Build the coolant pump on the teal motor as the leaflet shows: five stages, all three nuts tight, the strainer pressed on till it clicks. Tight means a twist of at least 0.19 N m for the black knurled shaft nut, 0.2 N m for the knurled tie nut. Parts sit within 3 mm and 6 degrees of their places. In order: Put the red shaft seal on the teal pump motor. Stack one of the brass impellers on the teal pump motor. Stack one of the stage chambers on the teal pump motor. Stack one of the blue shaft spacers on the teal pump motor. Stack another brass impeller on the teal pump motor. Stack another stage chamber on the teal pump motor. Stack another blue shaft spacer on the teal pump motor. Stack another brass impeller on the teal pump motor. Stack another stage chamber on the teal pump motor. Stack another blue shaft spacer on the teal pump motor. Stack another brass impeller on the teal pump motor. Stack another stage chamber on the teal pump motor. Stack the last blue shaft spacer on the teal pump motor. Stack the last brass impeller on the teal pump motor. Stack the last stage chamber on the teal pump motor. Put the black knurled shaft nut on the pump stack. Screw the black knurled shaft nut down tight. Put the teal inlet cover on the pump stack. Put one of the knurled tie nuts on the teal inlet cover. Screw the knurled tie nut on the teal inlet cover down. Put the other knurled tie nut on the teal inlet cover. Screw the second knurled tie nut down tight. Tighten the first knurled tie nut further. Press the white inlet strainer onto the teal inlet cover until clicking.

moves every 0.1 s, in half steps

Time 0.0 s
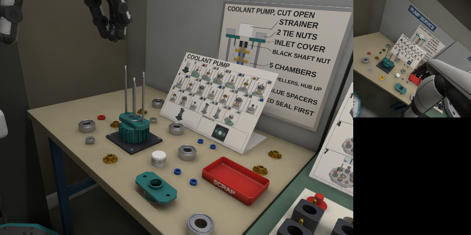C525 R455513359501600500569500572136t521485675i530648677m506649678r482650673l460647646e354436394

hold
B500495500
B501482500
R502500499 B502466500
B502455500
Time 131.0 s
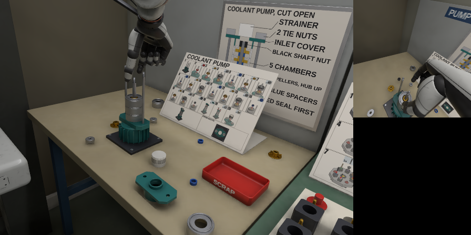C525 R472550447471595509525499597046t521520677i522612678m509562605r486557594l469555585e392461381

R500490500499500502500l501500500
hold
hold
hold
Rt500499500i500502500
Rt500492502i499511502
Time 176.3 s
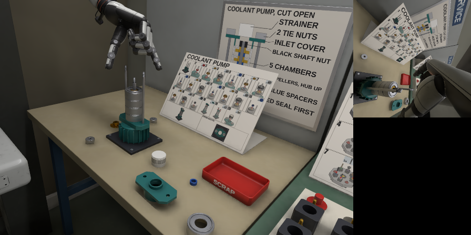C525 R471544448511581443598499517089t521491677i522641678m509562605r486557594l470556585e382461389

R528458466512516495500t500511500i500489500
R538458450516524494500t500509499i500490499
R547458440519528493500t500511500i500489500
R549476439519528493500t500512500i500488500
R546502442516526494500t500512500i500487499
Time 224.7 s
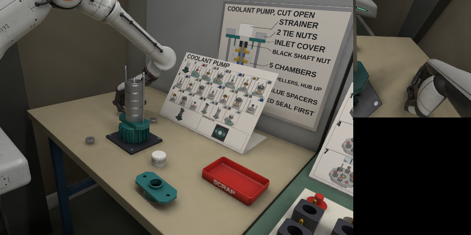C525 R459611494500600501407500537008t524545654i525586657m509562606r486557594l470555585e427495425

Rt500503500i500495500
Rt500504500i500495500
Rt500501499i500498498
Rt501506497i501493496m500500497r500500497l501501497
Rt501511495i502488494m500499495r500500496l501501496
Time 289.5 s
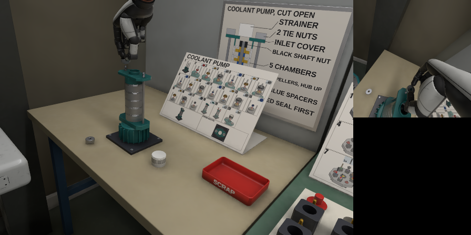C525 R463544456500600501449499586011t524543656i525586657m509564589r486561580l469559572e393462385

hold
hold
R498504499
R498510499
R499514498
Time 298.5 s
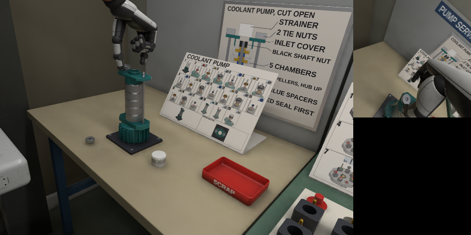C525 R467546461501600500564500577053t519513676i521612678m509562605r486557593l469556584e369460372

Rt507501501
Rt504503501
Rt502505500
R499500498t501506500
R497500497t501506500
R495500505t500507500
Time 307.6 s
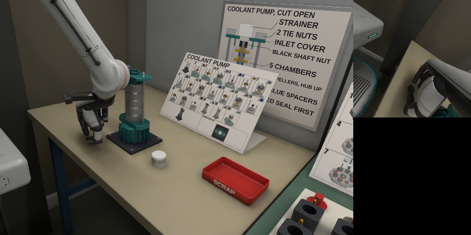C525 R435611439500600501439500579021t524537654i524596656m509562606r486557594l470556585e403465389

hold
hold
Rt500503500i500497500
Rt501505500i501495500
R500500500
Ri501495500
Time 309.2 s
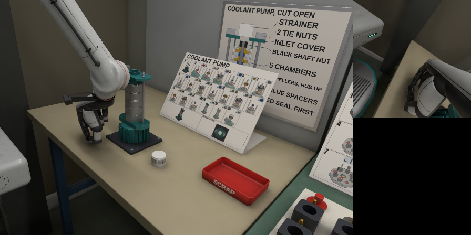C525 R435611439500600501439500579010t524542655i525586657m509561600r486557590l470556580e403465389

Rt502515494m500500495r500500496
Rm500500496r500501496l500501497
Ri502486493m500500496r500501496l500501497
R500496500m500500496r499501496l500501497
R500484500m500501496r499501496l500501497
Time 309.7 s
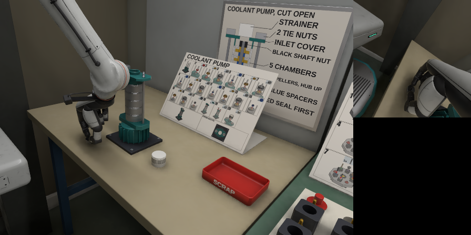C525 R435611439500600501439500579010t524543655i525586657m509561593r486558583l470558575e403465389

R500468500
R499452498m500502498r500502498l500501498
R499440498
R500438500
R500438500m500501499r499502499
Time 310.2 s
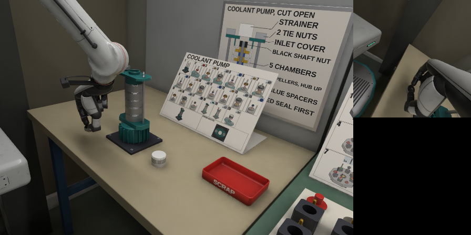C525 R435598439501600501439500579011t524543655i525586657m509563589r486560580l469559572e393462384

R500438500
R500438500
R500440500
R500440500
R500438500
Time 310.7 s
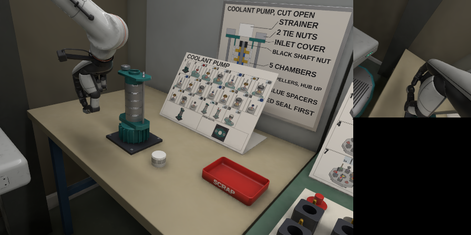C525 R435581439501600501439500579011t524543655i525586657m509564589r485561579l469559572e381460379

R500438500
R500438500
R502438501
R510438501
R523438500499502502500
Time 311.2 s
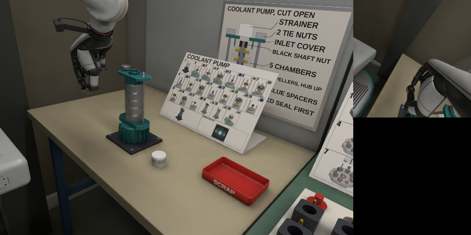C525 R436564439501600501439500579011t524543655i525586657m509564589r485561579l469559572e374460376

R549438501499504502500
R574438501499506502500
R589442501498508501500
R593446500498508499500
R597454501500508500500
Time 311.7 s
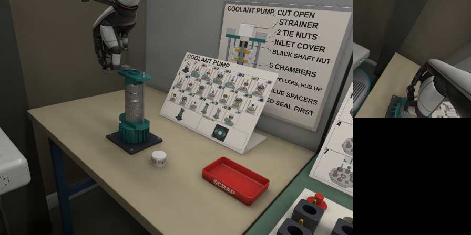C525 R455547439500600501443499582011t524543655i525586657m509564589r485561579l469559572e384460380

R601460502500508500500
R603472503498508499500
R595484502499508498500
R564506500501506498500
R529522499
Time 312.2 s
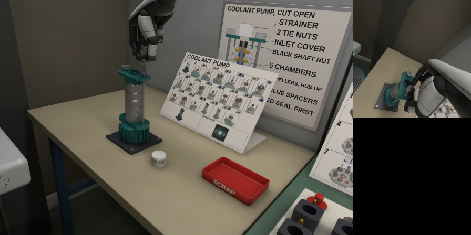C525 R479541440499600501449499586011t524543655i525586657m509564589r485561579l469559572e403465384

R506520500
hold
hold
hold
R499506498501500498500
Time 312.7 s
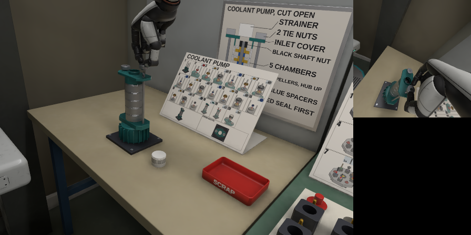C525 R480544440500600501449499586011t524543655i525586657m509564589r485561579l469559572e404465385

R499512498
R499514498
R499514498
R499514498
R499512498
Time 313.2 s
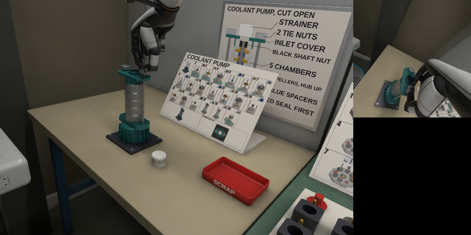C525 R480548440500600501449499586011t524543655i525586657m509564589r485561579l469559572e404465385

hold
R499502498
hold
hold
R499502498500518500500t503518492i503483491
R501500498500540500500t504519492i504482491
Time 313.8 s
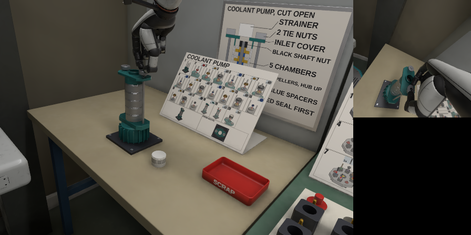C525 R480549440500600501457499590011t524543654i525586657m509564589r485561579l469559572e403464384

R499500496500562500500
R499502496500576500500
R497502495501580498500
R495502495501578498500
R495502497501572498500
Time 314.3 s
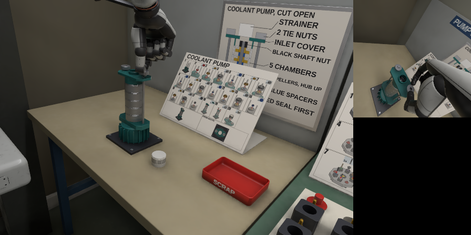C525 R481548439499600501525500597010t525544655i527587657m509564589r485561579l469559572e384460379

R495502497501566498500
R494502498501560496500
R494502498499552496500
R494502500499530498500
R496502501499510498500
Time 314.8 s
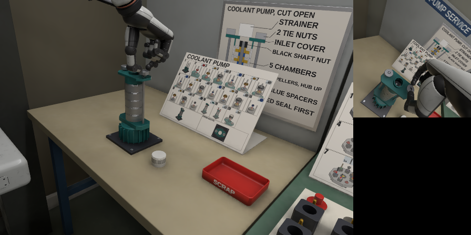C525 R481548438500600501564499577010t525544655i527587658m509564589r485561579l469559572e370460374

R496502501
hold
Ri502481489
hold
Rt502515494i501485493
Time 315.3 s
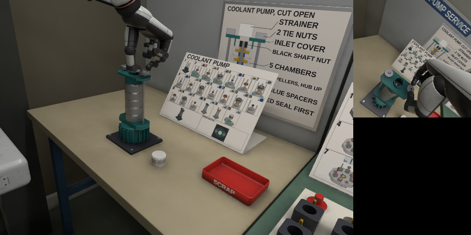C525 R481548438501600501564499577010t525544655i526587658m509564589r485561579l469559572e369460374

Rt501505498i501495498
R496500501t500499500i501500500
R496496501i501501500
R496492501t501497500i501502500
R496488501t500496500i500503500
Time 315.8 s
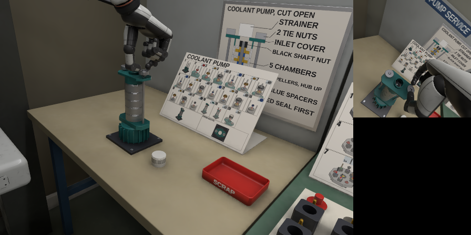C525 R480548439501600501564499577013t525542655i527588658m509564589r485561579l469559572e369460374

R496488499t500494500i500507500m500499503r500499502l500499502
R498488499t499490502i498511499m500498509r500498506l500498505
R498488499t496488509i496514505m500497511r501495507l502496506
Rt496488516i496515516m500499510r500498508l501498507
R501498502t498489517i498509518m500500507r500500505
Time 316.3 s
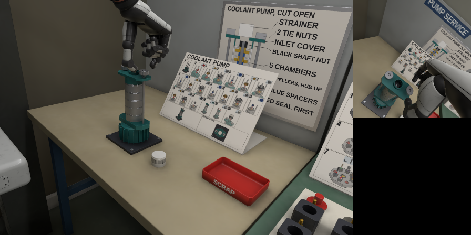C525 R480545439501600501564499577039t521525669i522609671m509561602r486557589l469556580e367460373

R511500513t502494511r500501505l500500505
R520500524t501498504i500503504m500500503r500500503l501500502
R520500526t501500501r500500503l501500502
R513500520i499502501r500499502
R503498521t497499500l500500501
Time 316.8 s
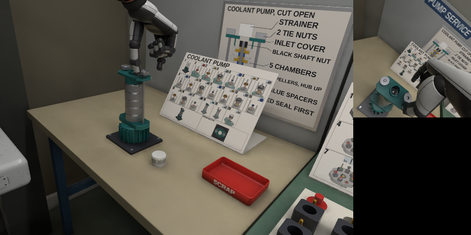C525 R484545444501600500564500577050t522516676i521613678m509561605r486557594l470556584e373460376

R497498528t500502500
R498500531t501505501
R506500531t502509501
R518500525t500512500
R526500517t498514500
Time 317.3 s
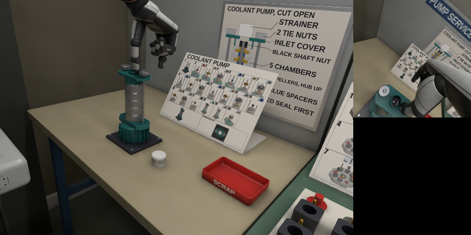C525 R485545452500600500564500577049t527516677i521613678m509561605r486557594l469556584e377460377

R532500504t495513499
R532500490t493508499
R528500479t490504499
R518500472t492498500
R504500470t495495500
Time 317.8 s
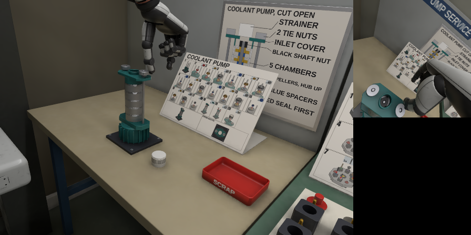C525 R491545449501600501564499577035t520530676i521613678m509561605r486557594l469556584e381460379

R492500469t496492501
R481500472t499490501
R474500481t502488501
R469500494t505488501
R465502505t507491501
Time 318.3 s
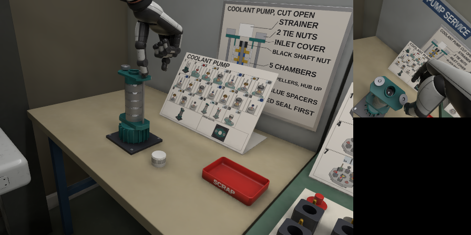C525 R486545444501600501563499577049t514516676i521613678m509561605r486557594l469556584e376460377

R471502517t509495501
R481500526t509501500
R494498530t507505500
R505498528t504508500
R517500523t501509500
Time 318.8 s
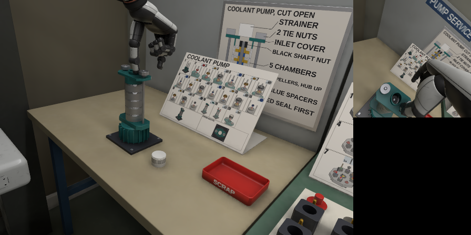C525 R484546451501600500564499577052t527513677i521613678m509561605r486557594l469556584e375460376

R524500517t498509499
R530500504t496509499
R531498492t493507499
R528498481t490505500
R520500470t487500500
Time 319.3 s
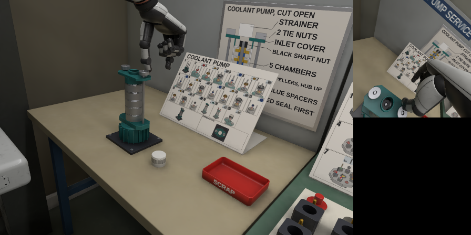C525 R491546450501600501564499577037t525528676i521613678m509561605r486557594l469556584e381460379

R505500466t490495500
R492500467t492491501
R481500472t496487501
R472500480t500488501
R469500494t503489501
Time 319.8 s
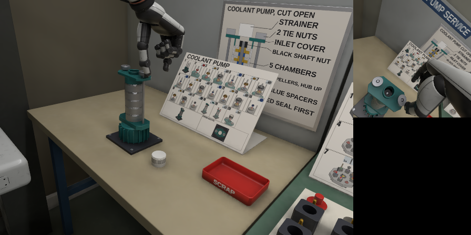C525 R488546444501600501564498577046t513520676i521613678m509561605r486557594l469556584e377460377

R467500506t506492501
R473500516t508497501
R481500524t508502500
R494500530t506505500
R504500530t504508500
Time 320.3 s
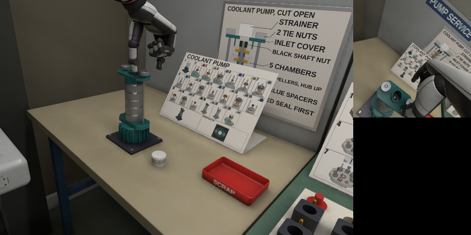C525 R483546449501600500564499577055t523511677i521613678m509561605r486557594l469556584e374460376

R517498523t502510500
R527498515t499511500
R532498504t496511499
R531498492t493509499
R526498480t490506499
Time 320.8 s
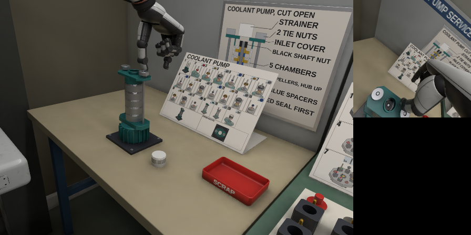C525 R489546452500600500564499576039t528527676i521613678m509561605r486557594l469556584e380460379

R520500470t487500500
R507500467t491495500
R494500467t493491501
R481500472t496488501
R472500480t500489501
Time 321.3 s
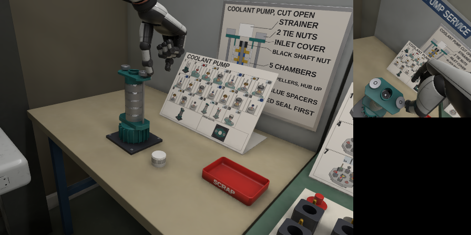C525 R489546444501600501564499577041t514525676i521613678m509561605r486557594l469556584e379460378

R469500494t503489501
R468500502t506492501
R478500505t508496501
Rt509501501
Rt506503500
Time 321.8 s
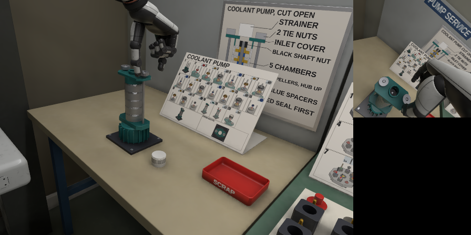C525 R484546444501600501564499577053t520513677i521613678m509561605r486557594l469556584e374460376

Rt505505500
R500500500t503506500
Rt502507500
R498500499t501508500
R497500497t501509499
R495500505t500510499
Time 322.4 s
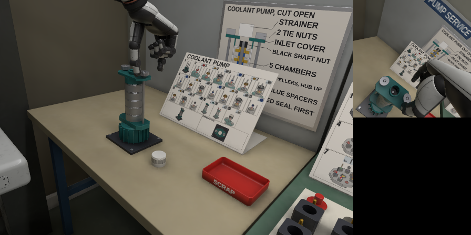C525 R484546444501600500564499577049t523517677i521613678m509561605r486557594l469556584e374460376

R492498521
R496498532t500509500
R503498534t501511500
R516500527t499512499
R526500519t497511499
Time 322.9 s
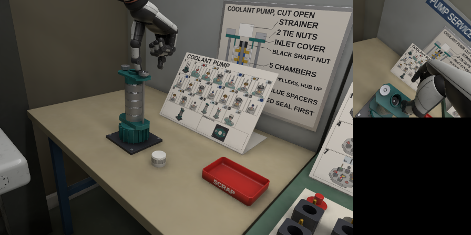C525 R484546451500600500564500577043t526523676i521613678m509561605r486557594l469556584e376460377

R531500508
R532500496t494504500
R529500485t493501500
R519500476t496497500
R508498471t498494501
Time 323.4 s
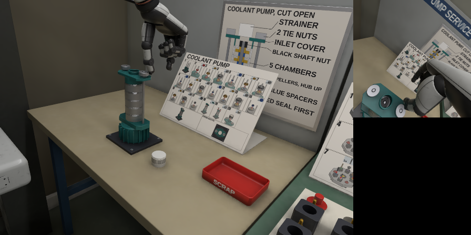C525 R491546449501600501564499577035t521531676i521613678m509561605r486557594l469556584e381460379

R498498468t498491501
R485498471t499488501
R475500477t501487501
R468502489t503487501
R465502501t506489501
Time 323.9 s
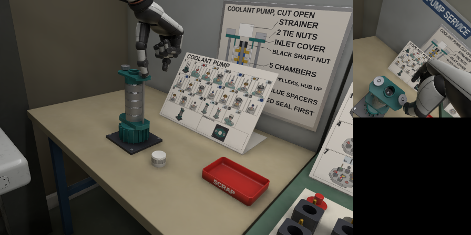C525 R487546444501600501563499577049t515516677i521613678m509561605r486557594l469556584e376460377

R469500515t508495500
R477500523t508500500
R488500528t504504500
R501500529t502506500
R512500524t500507500
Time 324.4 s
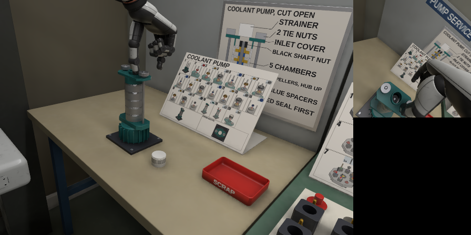C525 R483546450501600500564499577053t526513677i521613678m509561605r486557594l469556584e375460376

R522498518t499508500
R529498508t496508500
R532500496t495508500
R529500485t492506499
R526500474
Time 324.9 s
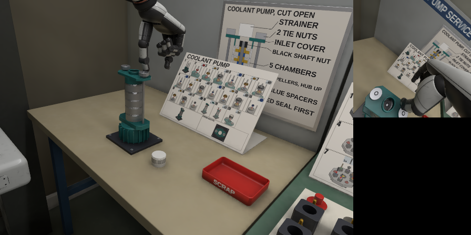C525 R490545451500600500564500576039t527526676i521613678m509561605r486557594l469556584e381460379

R513502466t489498500
R499502467t492494500
R485502469t493490501
R476502475t497487501
R470502488t502487501
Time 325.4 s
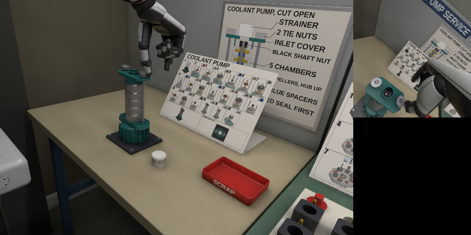C525 R489545444501600501564499577044t514522676i521613678m509561605r486557594l469556584e378460377

R467502500t505489501
R468500504t507494501
R473500501t507499501
R475500485t504503501
R476500465t501505500
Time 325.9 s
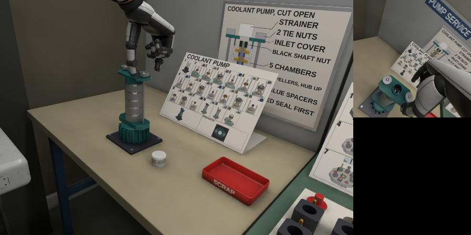C525 R481546442501600501564499577051t522515677i521613678m509561605r486557594l469556584e371460375

R483498464t499505500
R493498481
hold
hold
Ri500500499
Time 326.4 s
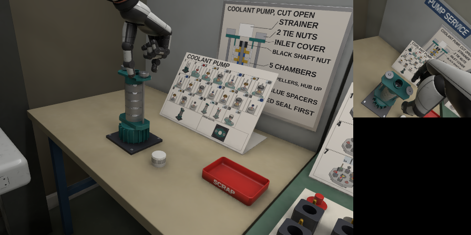C525 R479546439501600501564499577047t521519677i521613678m509561605r486557594l469556584e368460373

R500498500t500503496i500494489
R500496500t501508489i502489479
Rt502511480i502490482
R499496498t501506486i502491491
Rt500502491i501491498
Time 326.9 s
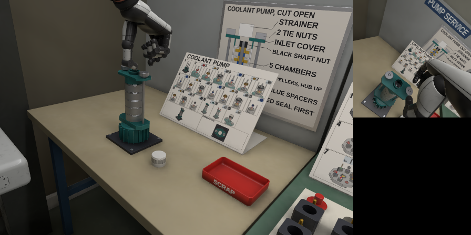C525 R479545439501600501564499577027t523531658i524597657m509561605r486557594l469556584e368460373

R500500500t501506496i501494500
R500508500t501511497i500496500
R500514500t500503499i500496498m500500499r500501499l501500499
R500516500t500496499i500499499m500501500r500501500l501500500
R502516501t501500499
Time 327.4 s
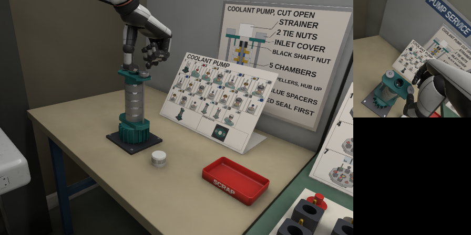C525 R480548439501600501564499577020t523535655i525591656m509562605r486557594l470556584e368460374

R502514499t501505500i500501501l500500501
R501510498500498500500t501506500
R500504500500488500500t500506498i501494498m500500498r500500498l500500499
R499500502500474500500t500501500i500499500m499500500r500499500l500499500
R500500500500456500500t500502499i500497499m500500499r500500499l500500499
